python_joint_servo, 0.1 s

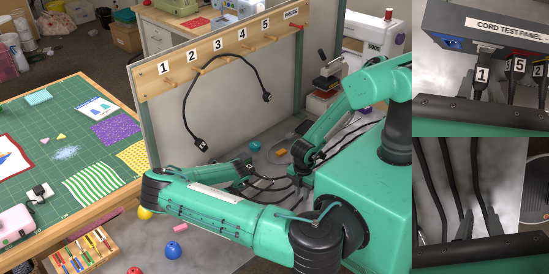R joints 87 43 -123 119 -111 61 -10, 443 -195 12, 0 0 -100, -100 -5 0, 26. L joints 89 18 -120 99 -132 60 -82, 630 40 50, 51 -2 -86, -4 -100 0, 25. Torso joints 674. Base. Camera -235 718 1127, 65 -48 -59, -65 -75 -10
right.servo_j([1.522, 0.744, -2.147, 2.077, -1.944, 1.072, -0.176])
right.gripper.move(0.026)
left.servo_j([1.550, 0.323, -2.086, 1.722, -2.299, 1.047, -1.431])
left.gripper.move(0.025)
torso.move(0.674)
base.move(0.000, 0.000, 0.000)

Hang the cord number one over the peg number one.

right.servo_j([1.520, 0.740, -2.148, 2.069, -1.943, 1.071, -0.179])
left.servo_j([1.556, 0.331, -2.085, 1.761, -2.300, 1.068, -1.413])
left.gripper.move(0.000)
base.move(-0.001, 0.000, 0.000)
